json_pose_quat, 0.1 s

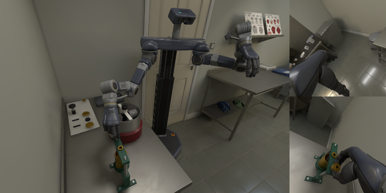R 652 -446 234, 10 1 -100, 99 12 10, 22, tips 15 28 124, 23 66 125, 6 65 125, -10 43 56, -22 42 51. L 488 253 499, 0 0 -100, -100 0 0, 96, tips 15 12 123, 21 -106 124, 4 -106 125, -13 -107 122, -28 -104 102. Base. Camera 1158 -386 734, -86 12 -49, 12 99 4
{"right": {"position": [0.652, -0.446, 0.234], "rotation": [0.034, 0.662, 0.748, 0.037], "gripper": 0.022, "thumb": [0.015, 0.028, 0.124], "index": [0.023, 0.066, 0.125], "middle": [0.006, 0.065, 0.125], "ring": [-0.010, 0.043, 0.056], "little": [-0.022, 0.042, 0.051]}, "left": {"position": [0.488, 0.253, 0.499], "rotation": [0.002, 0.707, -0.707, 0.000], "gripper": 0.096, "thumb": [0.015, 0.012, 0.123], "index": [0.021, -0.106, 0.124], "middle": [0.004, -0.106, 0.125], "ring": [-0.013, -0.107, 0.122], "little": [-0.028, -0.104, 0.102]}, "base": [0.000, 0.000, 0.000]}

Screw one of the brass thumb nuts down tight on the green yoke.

{"right": {"position": [0.653, -0.446, 0.227], "gripper": 0.007, "thumb": [0.016, 0.049, 0.118], "index": [0.022, 0.056, 0.122], "middle": [0.006, 0.055, 0.121], "ring": [-0.011, 0.043, 0.055], "little": [-0.021, 0.042, 0.051]}, "left": {"position": [0.488, 0.252, 0.499]}}
